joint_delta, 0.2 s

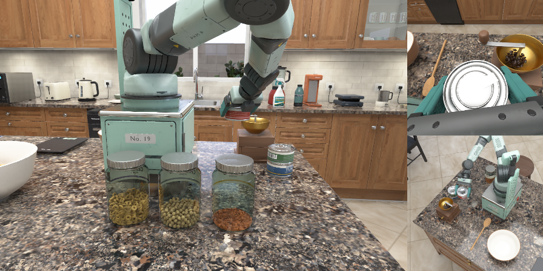R joints 52 73 71 141 -45 22 120, 239 171 1109, -25 75 -61, 95 32 -1, 87. Camera 200 -750 1250, -8 97 -24, 100 8 1

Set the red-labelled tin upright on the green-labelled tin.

R511473453501492416523490
